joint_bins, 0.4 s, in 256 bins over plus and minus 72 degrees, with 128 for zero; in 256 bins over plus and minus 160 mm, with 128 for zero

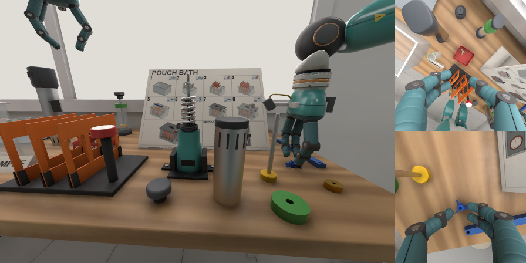R joints 94 89 -74 122 -88 78 -100, 430 -294 32, -1 0 -100, 90 -43 -1, 24, tips 0 -21 144, 12 20 146, -12 20 146. L joints 139 50 -98 38 -65 105 -51, 641 257 302, 0 -1 -100, 38 -93 1, 32, tips 0 25 146, 12 -24 147, -12 -24 146. Torso joints 392. Base. Camera 189 -16 166, 95 -17 -26, -17 -98 0

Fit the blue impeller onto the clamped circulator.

126 127 127 128 125 126 129 57 128 128 128 128 127 128 128 127 128 128 128 128 128 128 128 128 66 128 128 128 128 128 128 128 128 128 128 128 128 128
